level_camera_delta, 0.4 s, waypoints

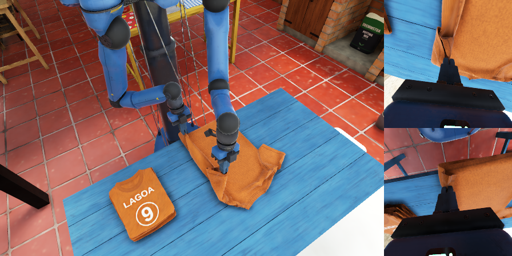R -99 824 628, 12 97 -19, 86 0 51, 3. L 70 784 402, -4 97 -25, 84 17 52, 2. Base. Camera 1676, -6 79 61, 100 7 0

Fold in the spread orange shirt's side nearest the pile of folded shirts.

R519509511502500501497 L535516517501486510498 B500500500
